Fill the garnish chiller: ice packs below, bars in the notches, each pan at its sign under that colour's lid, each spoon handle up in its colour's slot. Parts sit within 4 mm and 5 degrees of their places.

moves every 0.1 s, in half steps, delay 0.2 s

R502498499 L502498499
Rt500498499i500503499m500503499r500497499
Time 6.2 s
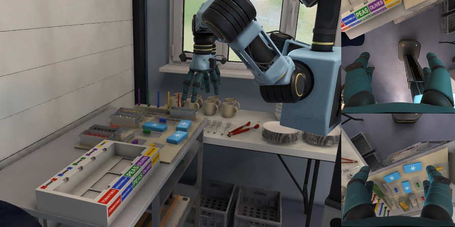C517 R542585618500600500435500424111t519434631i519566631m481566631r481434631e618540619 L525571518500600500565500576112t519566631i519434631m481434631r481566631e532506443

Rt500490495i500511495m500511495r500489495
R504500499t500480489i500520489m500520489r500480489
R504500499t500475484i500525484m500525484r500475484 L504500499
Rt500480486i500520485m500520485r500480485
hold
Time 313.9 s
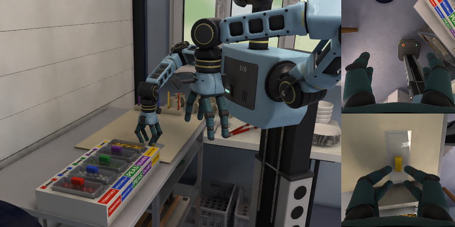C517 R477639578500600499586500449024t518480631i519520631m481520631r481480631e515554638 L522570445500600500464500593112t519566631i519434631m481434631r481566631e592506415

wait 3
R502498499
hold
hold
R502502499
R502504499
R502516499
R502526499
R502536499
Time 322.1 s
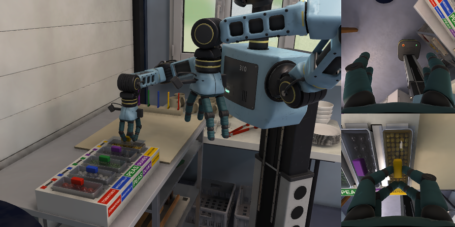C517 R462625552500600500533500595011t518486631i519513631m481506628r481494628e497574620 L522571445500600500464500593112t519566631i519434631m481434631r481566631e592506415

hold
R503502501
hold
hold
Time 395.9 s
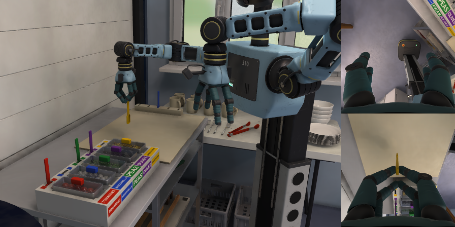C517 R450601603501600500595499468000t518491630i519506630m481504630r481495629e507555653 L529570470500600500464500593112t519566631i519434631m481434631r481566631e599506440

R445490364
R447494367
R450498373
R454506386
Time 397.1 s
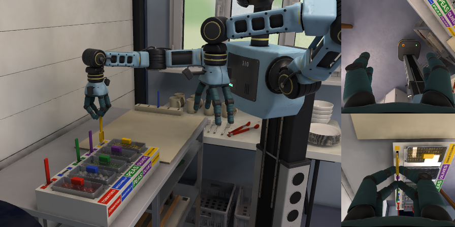C517 R430603557500600500595500468000t518491630i519506630m481504630r481495629e485557610 L529571470500600500464500593112t519566631i519434631m481434631r481566631e599506440

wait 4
R502500503
R503500505
hold
R504498502
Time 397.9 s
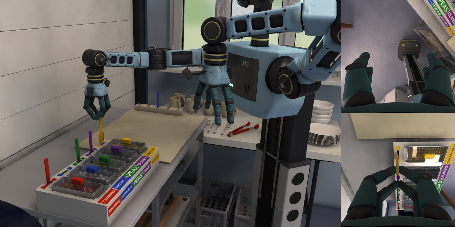C517 R430603557500600500595500468000t518491630i519506630m481504630r481495629e485557610 L529571470500600500464500593112t519566631i519434631m481434631r481566631e599506440

hold
hold
R504498502
R507500503
R508500505
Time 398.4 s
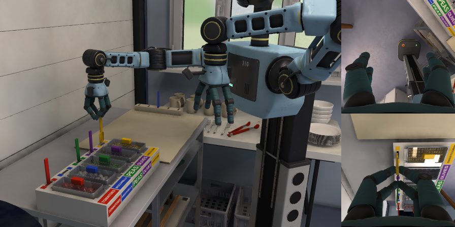C517 R430603557500600500595500468000t518491630i519506630m481504630r481495629e485557611 L529571470500600500464500593112t519566631i519434631m481434631r481566631e599506440

hold
R504502502
R502504503
R501512502
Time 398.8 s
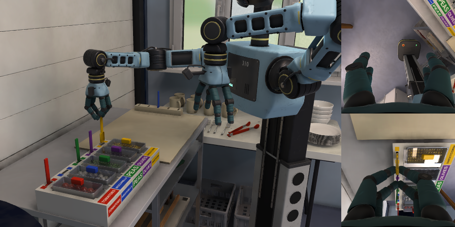C517 R431604557500600500595500468000t518491630i519506630m481504630r481495629e485558611 L529571470500600500464500593112t519566631i519434631m481434631r481566631e599506440

R501520502
R503530501
R503536501
R504542502
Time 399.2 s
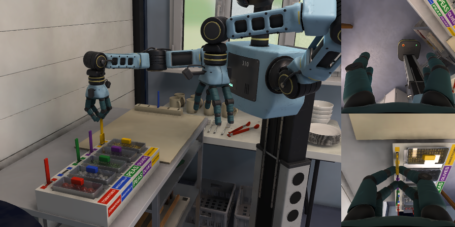C517 R430606557500600500595500468000t518491630i519506630m481504630r481495629e485558612 L529571470500600500464500593112t519566631i519434631m481434631r481566631e599506440

R503542501
R503538501
R503532501
R501522502
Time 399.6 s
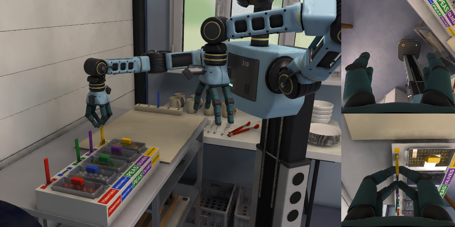C517 R431612557500600500595500468000t518491630i519506630m481504630r481495629e485561612 L529571470500600500464500593112t519566631i519434631m481434631r481566631e599506440

R502512503
hold
hold
hold
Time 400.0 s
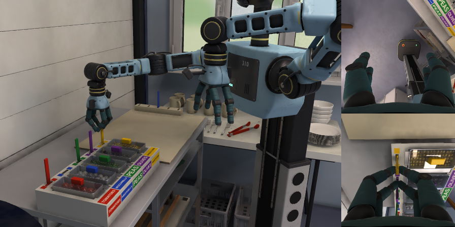C517 R431616558500600500595500468000t518491630i519506630m481504630r481495629e485563612 L529571470500600500464500593112t519566631i519434631m481434631r481566631e599506440

Rt500522488i500465473m500468475r500531476
R503498501t500508497i500487494m500488494r500512494
Rt500499500i500501500m500501500r500499500
Rt500497500i500503500m500503500r500497500
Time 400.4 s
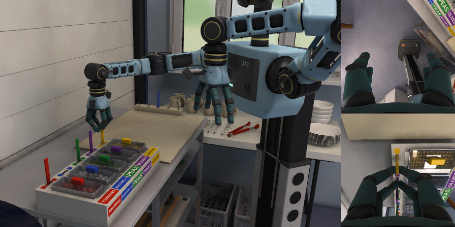C517 R431616558500600500595500468000t518491630i519506630m481505630r481495629e486563612 L529571470500600500464500593112t519566631i519434631m481434631r481566631e599506440

R503498501t500496500i500504500m500503500r500496500
hold
hold
Rt500501500i500503500m500505500r500496500
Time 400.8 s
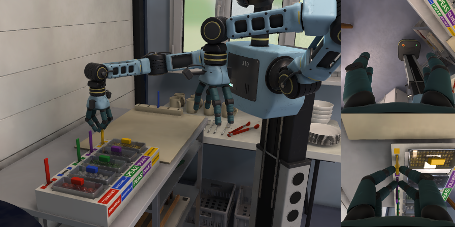C517 R431616558500600500595500468006t518487630i519510631m481508630r481492630e486563612 L529571470500600500464500593112t519566631i519434631m481434631r481566631e599506440

Rt500500501i500503500m500506500r500496501
Ri500503500r500496501
R501494502t500499500r500497501
R501474502t500499500i500502500m500502501
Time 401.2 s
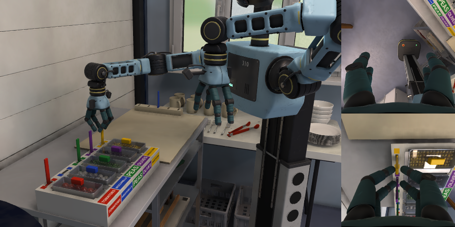C517 R431616558500600500595500468010t518487631i519513631m481512630r481488630e485563612 L529571470500600500464500593112t519566631i519434631m481434631r481566631e599506440

R504452507t500498500i500502500m500502500r500497500
R514436536
R525434572m500502500r500498500
R537448607
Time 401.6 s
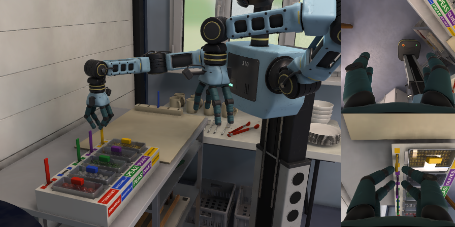C517 R431612558500600500595500468013t518485631i519515631m481515631r481485631e485562612 L529571470500600500464500593112t519566631i519434631m481434631r481566631e599506440

R544468629
R547484641
R549494645
R550500646
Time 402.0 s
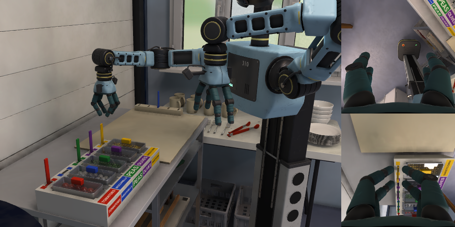C517 R436604574499600500595501468015t518484631i519516631m481516631r481484630e489559626 L529570470500600500464500593112t519566631i519434631m481434631r481566631e599507440

R550502646501502497500
R551502648
R551502648
R551502648
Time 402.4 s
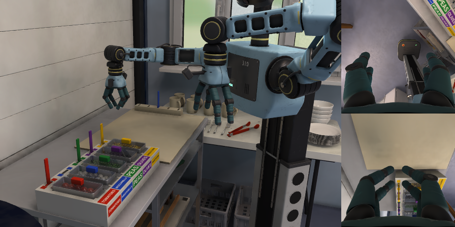C517 R443604597499600499594501467015t518484631i519516631m481516631r481484630e500558645 L529570470500600500464500593112t519566631i519434631m481434631r481566631e599506440

R552502645
R551502644
R551502644
R549502645
